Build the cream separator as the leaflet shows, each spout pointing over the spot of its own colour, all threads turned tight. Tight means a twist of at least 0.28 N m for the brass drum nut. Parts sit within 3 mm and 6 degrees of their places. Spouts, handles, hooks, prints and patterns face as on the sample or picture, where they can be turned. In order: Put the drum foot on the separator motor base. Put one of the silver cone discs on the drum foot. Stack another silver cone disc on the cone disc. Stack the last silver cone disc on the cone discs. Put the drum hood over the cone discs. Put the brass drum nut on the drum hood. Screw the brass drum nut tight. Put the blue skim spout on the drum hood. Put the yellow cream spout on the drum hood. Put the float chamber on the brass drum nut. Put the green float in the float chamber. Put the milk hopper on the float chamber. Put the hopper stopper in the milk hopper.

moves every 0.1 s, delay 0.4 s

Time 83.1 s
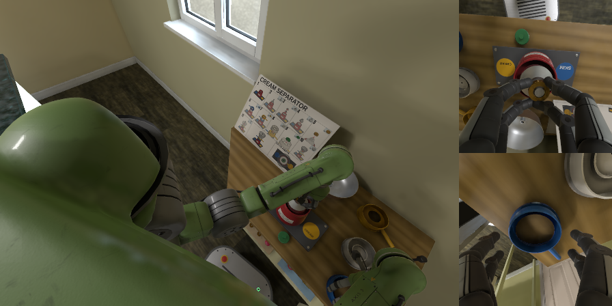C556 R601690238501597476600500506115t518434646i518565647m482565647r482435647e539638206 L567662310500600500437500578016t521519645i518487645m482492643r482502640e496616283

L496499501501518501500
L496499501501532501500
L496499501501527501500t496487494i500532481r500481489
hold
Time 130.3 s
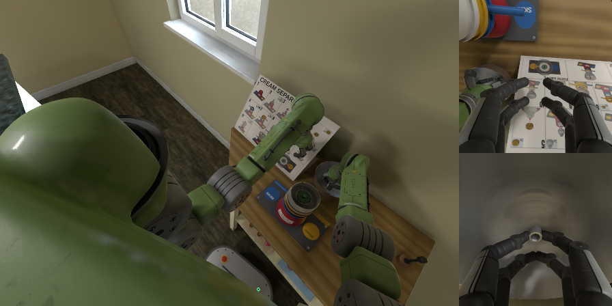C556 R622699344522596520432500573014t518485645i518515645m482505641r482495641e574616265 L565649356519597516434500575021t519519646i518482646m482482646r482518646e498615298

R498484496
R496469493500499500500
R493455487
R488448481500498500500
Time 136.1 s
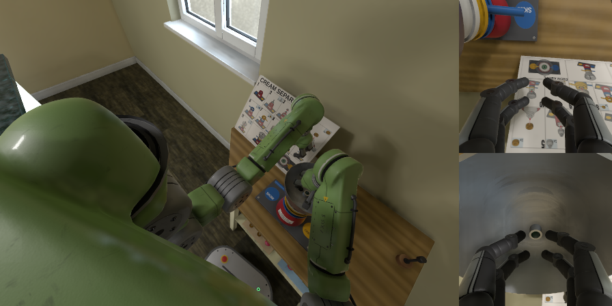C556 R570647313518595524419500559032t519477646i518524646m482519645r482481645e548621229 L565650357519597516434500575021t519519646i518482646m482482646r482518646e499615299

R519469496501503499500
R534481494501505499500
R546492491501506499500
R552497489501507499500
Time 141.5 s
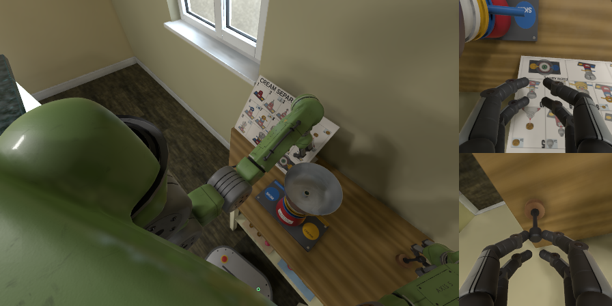C556 R671682263540590517462500592016t518484647i518516647m482512645r482488645e575630223 L565650357519597516434500575021t519519646i518482646m482482646r482518646e499615299

R497480501
R491469508500498499500
R481465517500496500500
R472465525500494500500
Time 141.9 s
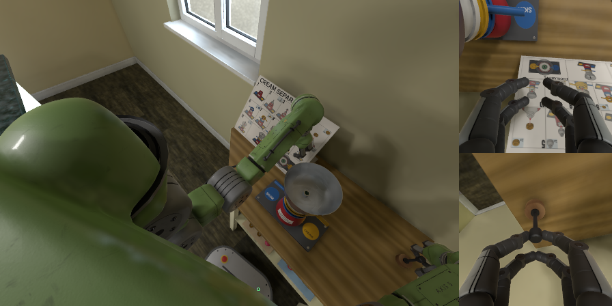C556 R671682263540590517462500592014t518486646i518516646m482505642r482495642e575630223 L565650357519597516434500575021t519519646i518482646m482482646r482518646e498615299

R467464529500493500500
R464464530500493500500
R463464529500493501500
R462464528500492501500
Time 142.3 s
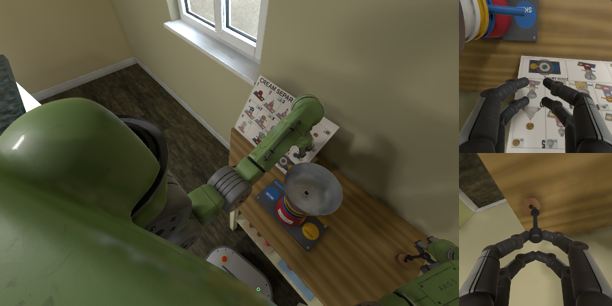C556 R667672267540590518460500592014t518486646i518516646m482505642r482495642e573629224 L565650357519597516434500575021t519519646i518482646m482482646r482518646e498615299

R462464527500492500500
R461464526500492500500
R460463524500493501500
R460463523500493501500
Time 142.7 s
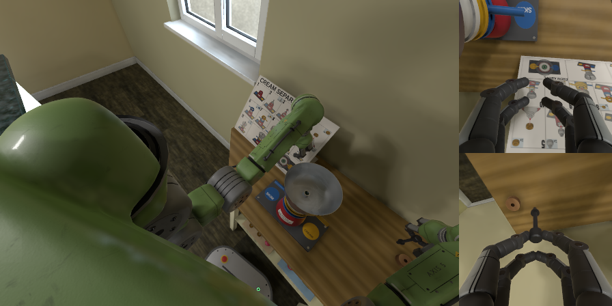C556 R656660277539590521452500588014t518486646i518516646m482505642r482495642e568626225 L565650357519597516434500575021t519519646i518482646m482482646r482518646e499615299

R459463522500492501500
R459463521500492501500e493481507 Le501501501
R458463520500492500500
R458463519500492500500
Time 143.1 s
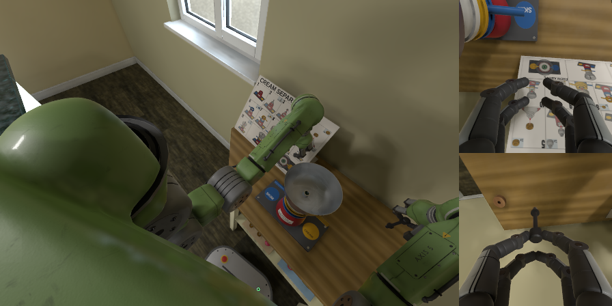C556 R641646288537590525443501582014t518486646i518516646m482505642r482495642e564623228 L565650357519597516434500575021t519519646i518482646m482482646r482518646e499615299

R457464517500492501500
R457463516501493500500
R456464514502493498500e491488509
R455469513504492497500e490496507
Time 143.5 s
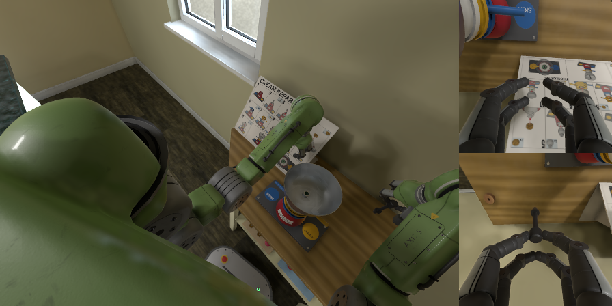C556 R622630298533590529434500575014t518486646i518516646m482505642r482495642e561617230 L565651357519597516434500575021t519519646i518482646m482482646r482518646e499616299

R454478512505492497500e488500503
R451488511504492497500e485502498
R446495510503492498500e484503496
R446501509501491500500e485503497
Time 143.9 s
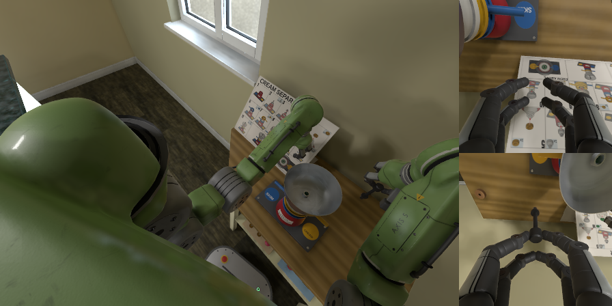C556 R605615305532589533427501568014t518486646i518516646m482505642r482495642e558610233 L565651357519597516434500575021t519519646i518482646m482482646r482518646e499616299

R449506508499492501500
R461515506497494502500
R479527503496496504500
R493532500495498504500
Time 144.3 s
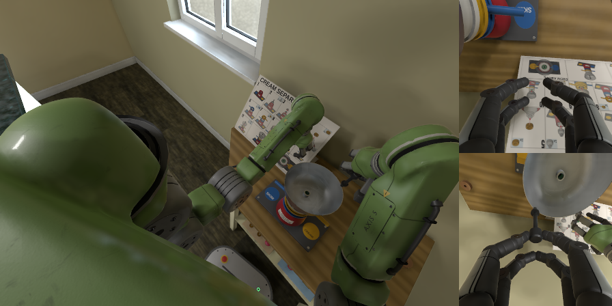C556 R585607310531585541420501559014t518486646i518516646m482505642r482495642e551609233 L565649357519597516434500575021t519519646i518482646m482482646r482518646e499616299

R499529499496499503500
R500520499497500502500
R500510499
hold
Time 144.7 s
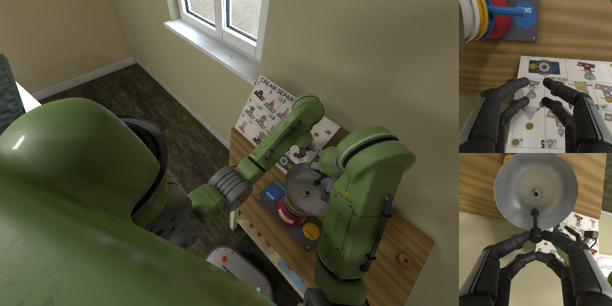C556 R569613313526587541415501552014t518486646i518516646m482505642r482495642e548612232 L566649357519597516434500575021t519519646i518482646m482482646r482518646e500616299

hold
hold
hold
hold
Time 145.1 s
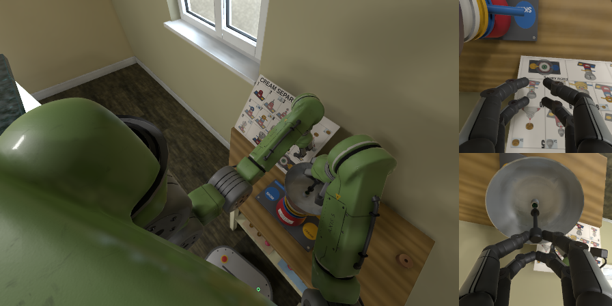C556 R569622313523590537414500552014t518486646i518516646m482505642r482495642e548616231 L565649357519597516434500575021t519519646i518482646m482482646r482518646e499616299

hold
R500499498
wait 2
R500500499
hold
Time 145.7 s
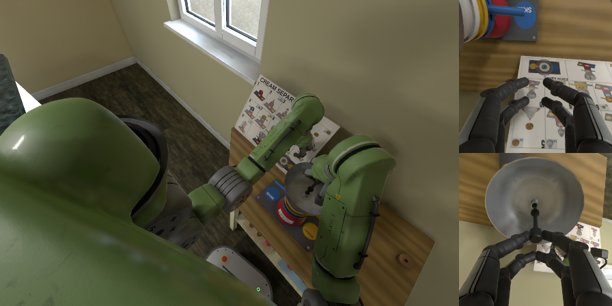C556 R569622313523590537414500552014t518486646i518516646m482505642r482495642e548616231 L565649357519597516434500575021t519519646i518482646m482482646r482518646e499616299

Rt500528484i501458474m500472481r500528481
R499504500t500530482i501456471m500470479r500530479
R499508500i501456471
R499511499t500531482i501456471r500531479e500504495
R499511499e500504494
R499511499e500507496 Le501499501
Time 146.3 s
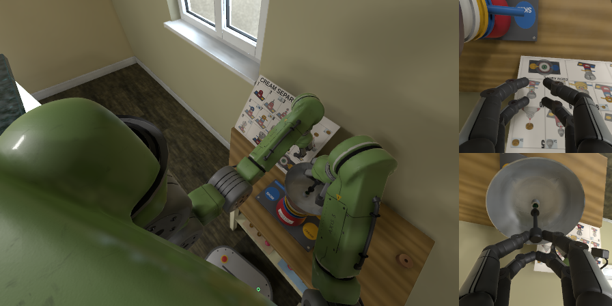C556 R569622313523590537414500552014t518486646i518516646m482505642r482495642e548616231 L565649357519597516434500575021t519519646i518482646m482482646r482518646e499616299

R500510499
R500510499
R500512499
R500512499
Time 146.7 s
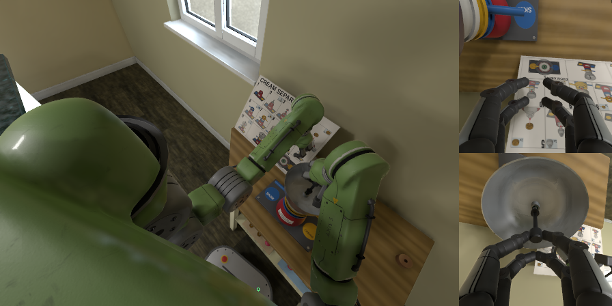C556 R569627313523590537414500552014t518486646i518516646m482505642r482495642e548618229 L565650357519597516434500575021t519519646i518482646m482482646r482518646e499616299

R500512499
R499512499
R499515499
hold
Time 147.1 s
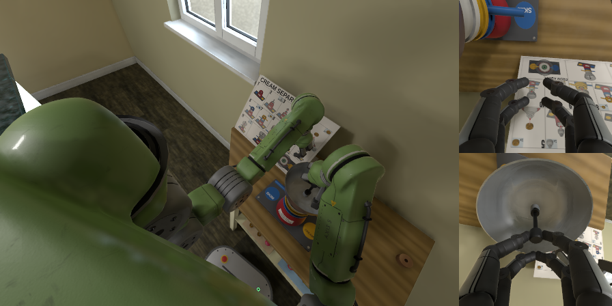C556 R569630313523590537414500552014t518486646i518516646m482505642r482495642e548620229 L566649357519597516434500575021t519519646i518482646m482482646r482518646e499615299

hold
R499508500
R499503500t501524488i500465481m500476485r500524485
R499503499t500508497i500487496m500491496r500509496
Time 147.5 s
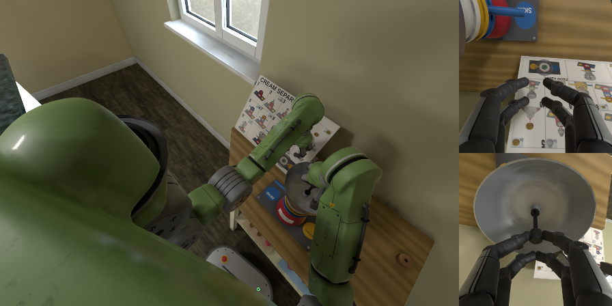C556 R569631314523589538415500552013t518486645i518516645m482505642r482495642e548621229 L566649357519597516434500575021t519519646i518482646m482482646r482518646e500615300

R499503499t500499500i500500501m500500501r500500501
Ri500501500m500501500r500499500
Rt500499500i500501500m500501500r500499500
R500501499t500499500i500502500m500501499r500499499
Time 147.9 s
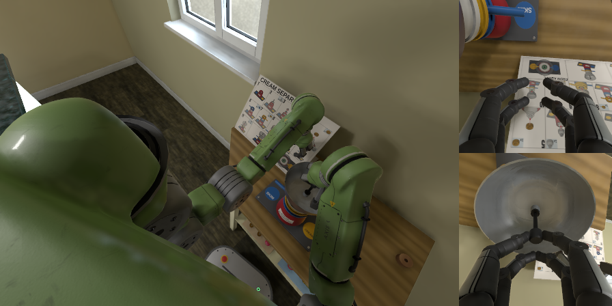C556 R569630313523590537415500552013t518486645i518516646m482505642r482495642e548620229 L566649357519597516434500575021t519519646i518482646m482482646r482518646e500615299

Rt500494500i500505500m500507500r500492500
Rt500489500i500509500m500514502r500486502
R499500499t500491500m500515503r500485503
Rt501496501i500504500m500512503r500489503
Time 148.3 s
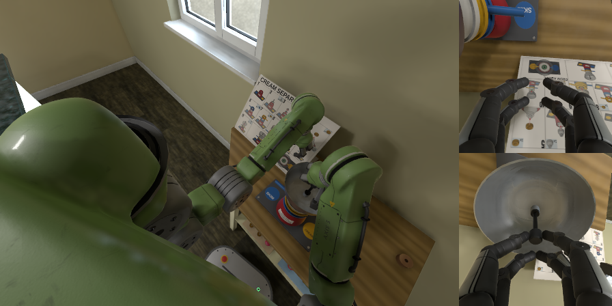C556 R569631313523590537414500552018t518484646i518518646m482507643r482493643e548621229 L566649357519597516434500575021t519519646i518482646m482482646r482518646e499615299

R499499498r500493502
R499496499
R500493499
R500488499m500501500
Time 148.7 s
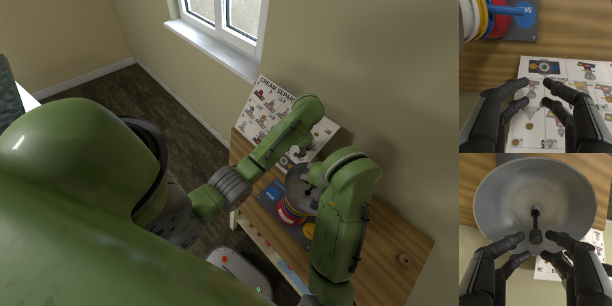C556 R569631313523590537414500552034t518474646i518525646m482518644r482482645e548621228 L565649357519597516434500575021t519519646i518482646m482482646r482518646e499615299

R500484499r500499500
R499488499
R499495499
hold
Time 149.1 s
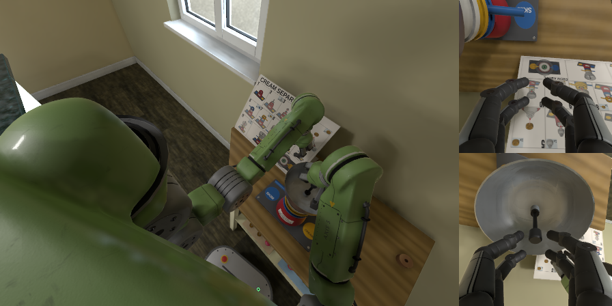C556 R569630313523590537414500552036t519474647i518526646m482524646r482475646e548620229 L565649357519597516434500575021t519519646i518482646m482482646r482518646e499615299

hold
R503492498
R510486497
R523487493500502500500
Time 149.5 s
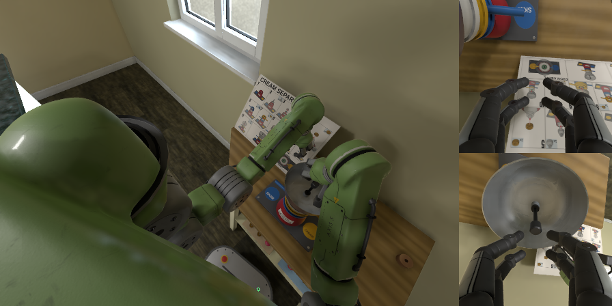C556 R569625313523590537414500552036t519474647i518526646m482525646r482475646e548617230 L565649357519597516434500575021t519519646i518482646m482482646r482518646e499615299

R536494489500503500500
R545502487500504500500
R548507487500504500500
R548510486500505500500
R547511486500505499500
